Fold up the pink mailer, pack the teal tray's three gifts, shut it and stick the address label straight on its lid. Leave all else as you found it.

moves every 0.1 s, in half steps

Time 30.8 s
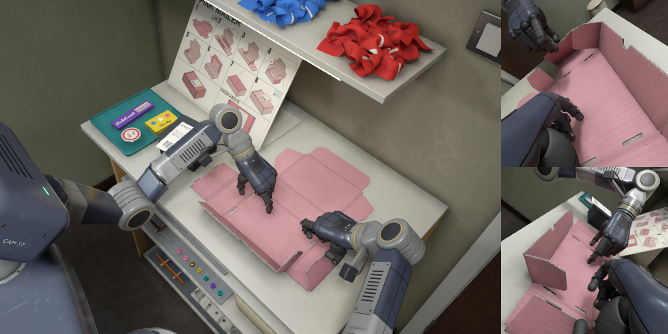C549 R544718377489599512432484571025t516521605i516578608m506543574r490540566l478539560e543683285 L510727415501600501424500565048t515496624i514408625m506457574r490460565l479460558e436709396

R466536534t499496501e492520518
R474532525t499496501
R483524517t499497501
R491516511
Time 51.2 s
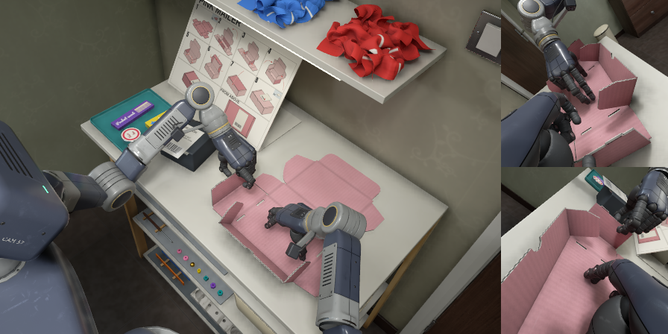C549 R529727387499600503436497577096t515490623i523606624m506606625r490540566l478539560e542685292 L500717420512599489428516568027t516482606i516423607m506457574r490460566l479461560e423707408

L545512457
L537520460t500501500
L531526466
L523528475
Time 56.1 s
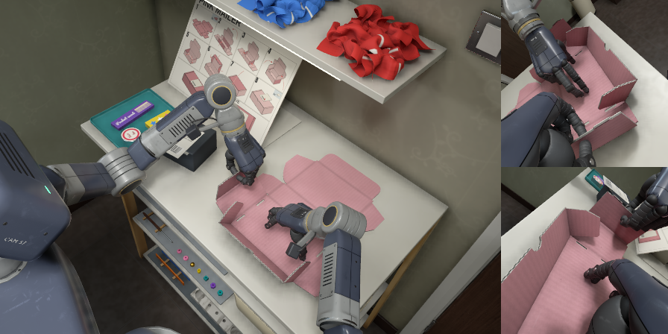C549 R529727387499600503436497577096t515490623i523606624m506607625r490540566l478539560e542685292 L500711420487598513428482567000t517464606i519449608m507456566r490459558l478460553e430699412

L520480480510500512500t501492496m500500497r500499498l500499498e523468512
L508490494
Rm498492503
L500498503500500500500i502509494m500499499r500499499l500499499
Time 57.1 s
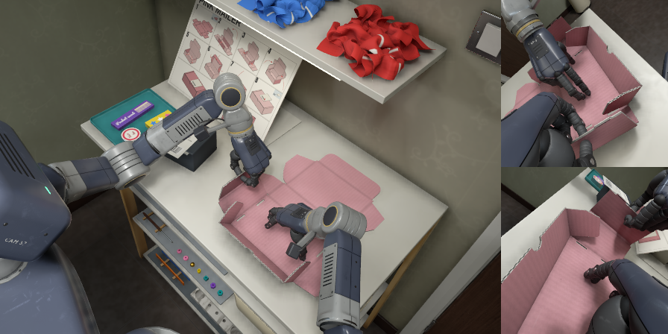C549 R529727386499600503436497577096t515490623i523606624m506607625r490540566l478539560e542685292 L501709418483597516429477567000t518465607i519449608m507455563r490458556l478458551e433694414

Rt501504500 L509488511499498498500t500503500i500497500e496476517
L517486520496496495500t500504501i499496500e502476514
Rt501504501m498491502 L527490532490492488500t500508500i498488500m500501504r500500503l501502502
Rt501502500 L538496541486486480500t499515499i498481499m500500506r500501503l501503503
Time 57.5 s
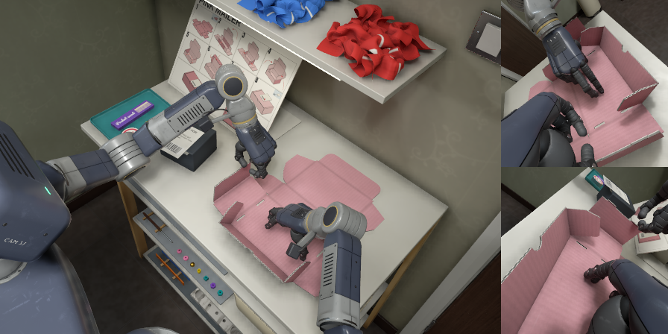C549 R529727386499600503436497577096t515490623i523606624m506607625r490540566l478539560e542685292 L506706424489599510425485564008t518471607i518440608m507455565r490459557l478459552e433690416

L541500544483484477500t498516502i498480499m500500506r500501507l500501504
L539502543482484476500t498508499i498486499m499500506l500501503
L539502543483482477500t499504500i499493500m499501505r500500503
L538506541483484477500r500500502l500499503
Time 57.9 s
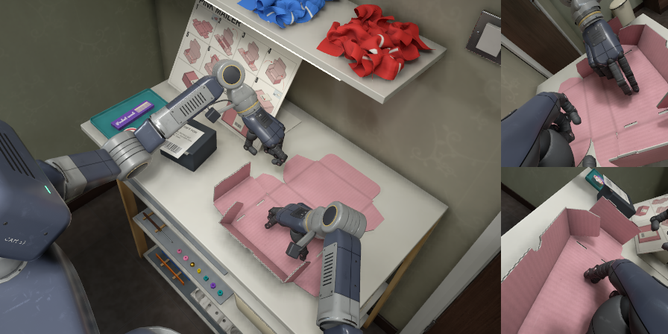C549 R529727387499600502436498577096t515489622i523606624m506607625r490540566l478539560e542685292 L516706433506600496416507554028t516483607i516422607m506456573r490460563l478461556e434689416

L530524535487488482500m500501502r500500502l500499503
Rm498491503 L520546530491490487500
L509572516498494494500r500500502
L497588505503498503500l501500501
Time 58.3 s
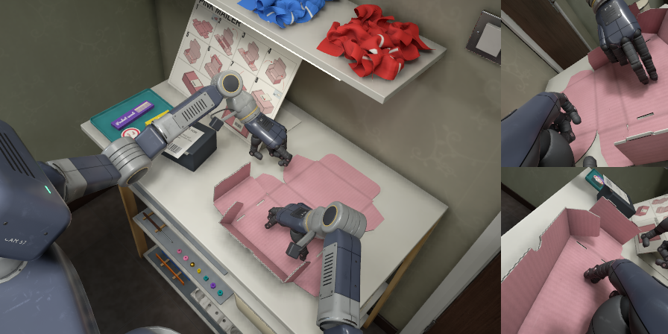C549 R529727387499600503436498577096t515490622i523606624m506607625r490540566l478539560e542685292 L520718438514599492414516548029t516484607i516422608m506457574r490460565l478460558e434692415

L493576498505500506500
L495556497504500505500l500501501
L495544494504500505500l500501501
L495536488504500507500
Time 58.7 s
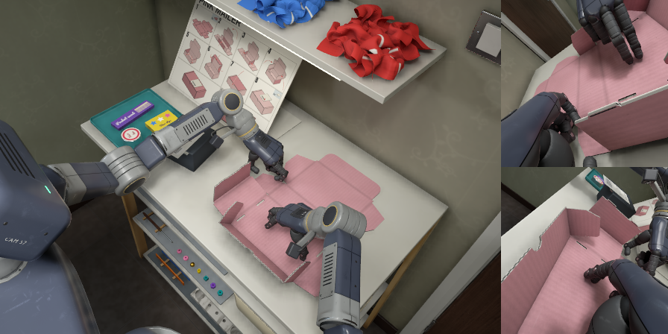C549 R529727387499600503436498577096t515490622i523606624m506607625r490540566l478539560e542685292 L518731437509599495413511549029t516484607i516422608m506457574r490460566l478461560e432697412

L501520489
L507508489
Rt502503501 L508504491
L506504495t501500500
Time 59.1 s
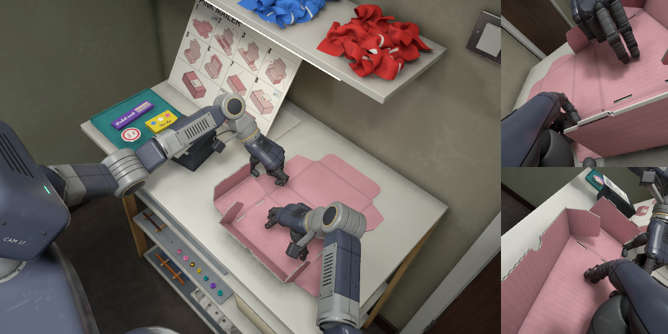C549 R529727387499600503436497577096t515489622i523606624m506606625r490540566l478539560e542685292 L519732435508600496413509549030t515485607i516422608m506457574r490460566l478461560e432698411

Rm498490504
L503504495
L503496495
Rm498491503 L505486493
Rm498492503 L508474494497500497500t502498499
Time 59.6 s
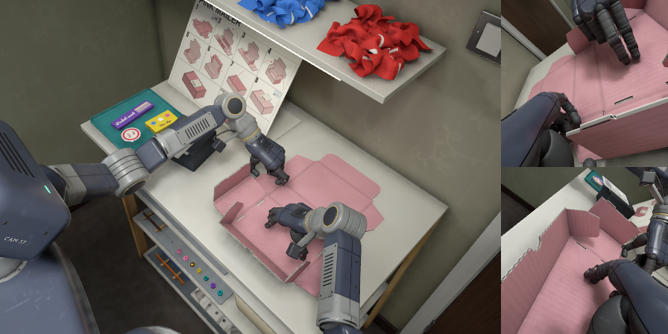C549 R529727387499600503436497577096t516489622i523606624m506606626r490540566l478539560e542685291 L519731435508600496413509549031t515486608i516422608m506457574r490460566l478461560e433698411

L508466491496500493500
Rm498492502 L512460487494500490500
L517458480494500490500t503496498
L526462472495500494500
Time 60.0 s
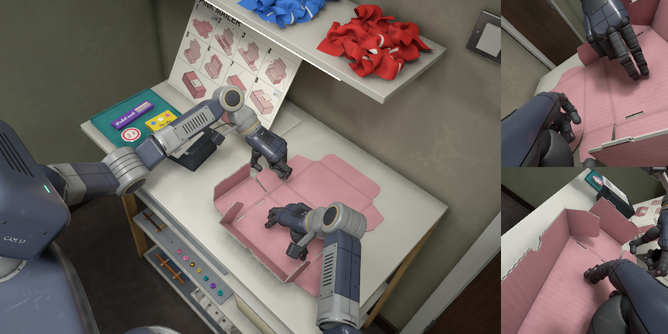C549 R529727387499600503436497577096t516489622i523606624m506606626r490540566l478539560e542685291 L521722433514599493414516549030t515485607i516422608m506457574r490460566l478461560e433697411

L533472464t502497498
L539484459
Rm498493502 L540496458
L540508458
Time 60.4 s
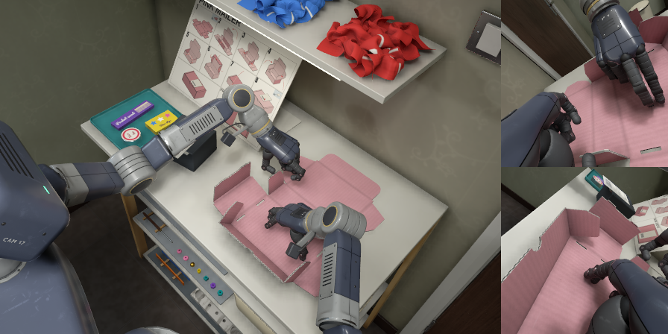C549 R529727387499600503436497577096t516489622i523606624m506606625r490540566l478539560e542685292 L528716425515599492414517549025t517480605i516422608m506457574r490460566l478461560e438695410

L540516458t501503501
L540518461
L534526466t500503500
L526534472
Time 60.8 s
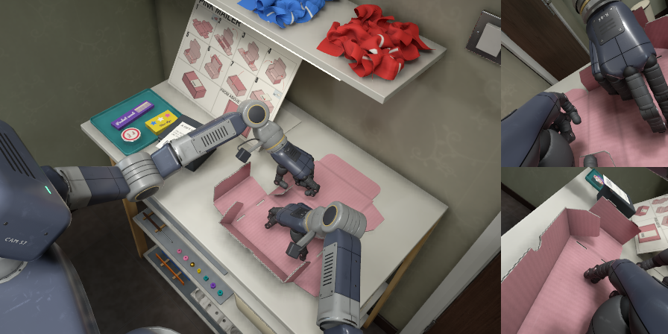C549 R529727387499600502436498577096t516490622i523606624m506607625r490540566l478539560e542685292 L537721416514599492414517549028t517483607i516422608m506457574r490460566l478461560e442696406

Rm498492503 L520540480t499502500
L512536487
L506526495
L502514499t499501500
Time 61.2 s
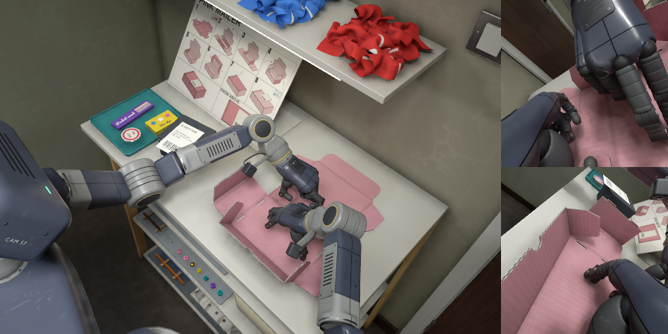C549 R529727387499600503436498577096t516490622i523606624m506607625r490540566l478539560e542685292 L540728413515599492414517549030t517484607i516422608m506457574r490460566l478461560e443697403

hold
hold
L500500503
L495484507
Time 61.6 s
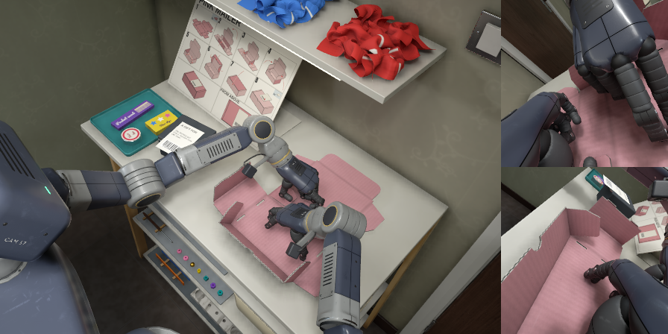C549 R529727387499600503436498577096t516490622i523606624m506607625r490540566l478539560e542685292 L540728413514599492414517549030t516485607i516422608m506457574r490460566l478461560e443697403

L490462513
L477444528t500500499
L465440543502502499500
L464458547504508499500t500499500
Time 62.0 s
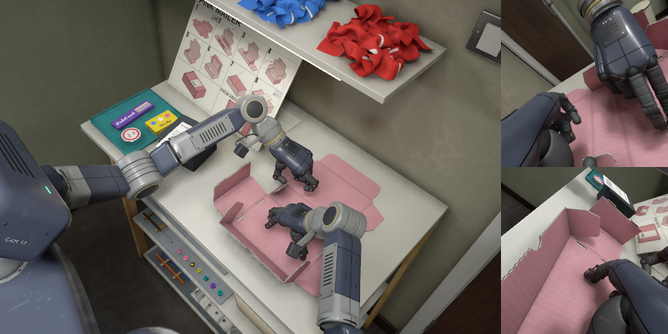C549 R529727387499600503436498577096t516490622i523606624m506607625r490540566l478539560e542685292 L534716420515599493415517550029t516484607i516422608m506457574r490460566l478461560e442695407

L465480543510516499500
L469498534514522498500
L474506531517526499500
Rm497491503 L480508523516522500500
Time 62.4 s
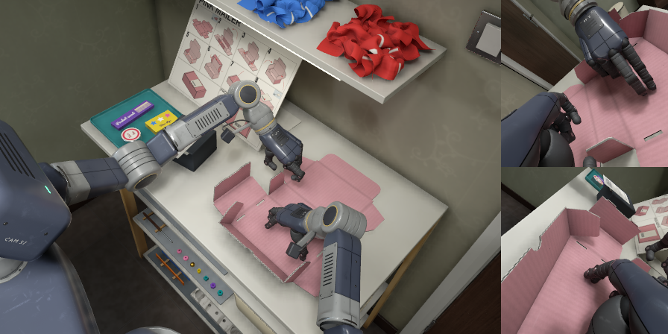C549 R529727387499600503436497577096t516490622i523606624m506607625r490540566l478539560e542685292 L528716428516599501425511565029t516484607i516422608m506457574r490460566l478461560e440691411

L486506515510516499500
L494504508506508500500
hold
Rt502503501 L500502500
hold
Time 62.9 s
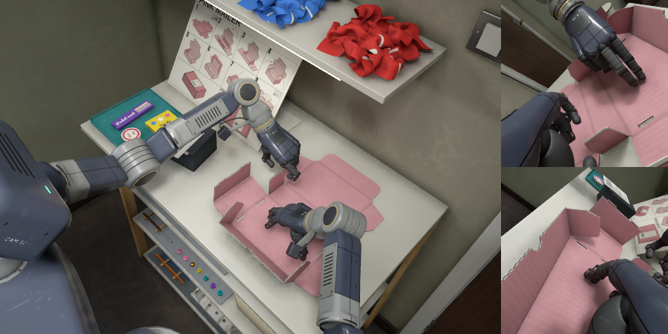C549 R529727387499600503436497577096t516490623i523606624m506606625r490540566l478539560e542685292 L526716430516599504428509569029t516484607i516422608m506457574r490460566l478461560e440690412

Rm498491503
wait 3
L501508502t500497499i500503500
L503518503t501488499i501512500
L503524503t502487499
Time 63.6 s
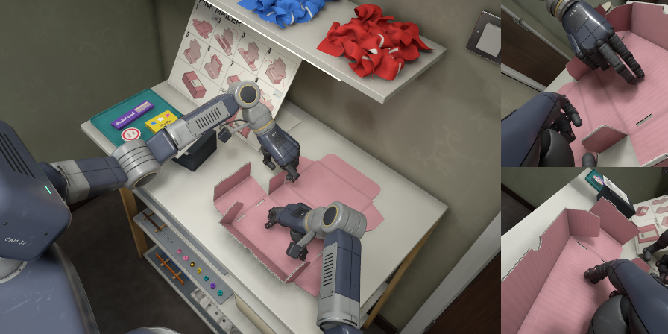C549 R529727387499600503436497577096t516490623i523606624m506606625r490540566l478539560e542685292 L527719430516599504428509569019t516477606i517429608m506457574r490460566l478461560e440691411

Rm498492503 L501522502i501510500
L503520500
L504518502t500498500
L501512502t499507500i501503499
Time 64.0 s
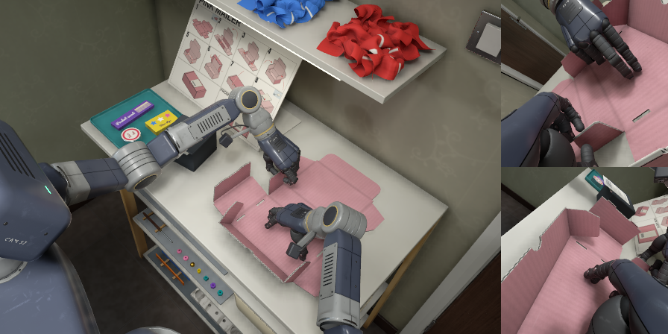C549 R529727387499600503436497577096t516490623i523606624m506606625r490540566l478539560e542685292 L527723430516599504428509569008t518470606i518436608m506457574r490460566l478461560e440692411

L500506500t499503500i500501500
Lt500501500i500501500
Lt500495499i500503499m500500499r500500498l500500498
Lt501497500i500501500m500500501r499500500l501500500
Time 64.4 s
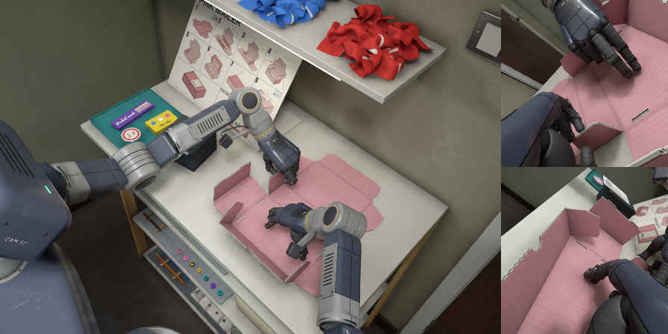C549 R529727387499600503436497577096t516490623i523606624m506606625r490540566l478539560e542685292 L527723430516599504428509569008t517471606i518438607m506457573r490460565l478461559e440692410

Lt500498499i500503499m500500499r500500499l501500500
Rt503503500m498492502 Lt501499501i500498501m500500501r500500501l500500501
Lt500497501i500504501
Lt500496501
Lt500496500i501505500
